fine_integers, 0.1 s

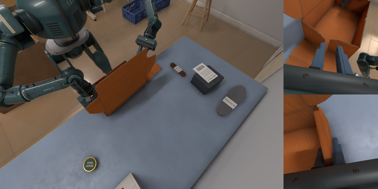R 516 -127 799, 45 4 -89, 4 -100 -2, 9. L 446 204 872, 29 -82 -50, -94 -33 0, 22. Base. Camera 874 -157 1476, -36 32 -88, 67 74 -1
51567,-12676,79900,-30295,-552,-7141,892,44618,20446,87242,18887,-13338,10909,2216,0,0,0

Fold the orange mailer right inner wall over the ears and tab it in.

51765,-12810,79589,-30203,-497,-7348,0,43525,23257,86946,20427,-11885,10754,1818,-1,1,0
